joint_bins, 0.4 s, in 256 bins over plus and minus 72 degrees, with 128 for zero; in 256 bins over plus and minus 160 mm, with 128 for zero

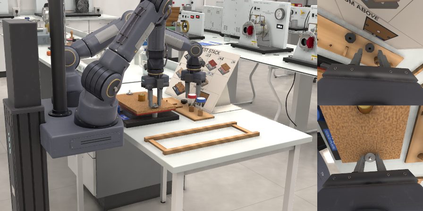R joints -23 42 11 109 -35 46 -29, 382 -6 82, 0 0 -100, 100 1 0, 31. L joints -9 66 10 53 -31 69 49, 628 74 65, 0 0 -100, 39 -92 0, 45. Torso joints 525. Base. Camera -478 -1538 593, 48 83 -28, 87 -49 2

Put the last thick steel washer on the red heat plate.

128 130 127 128 127 126 129 50 128 128 128 128 128 128 128 105 128 128 128 128
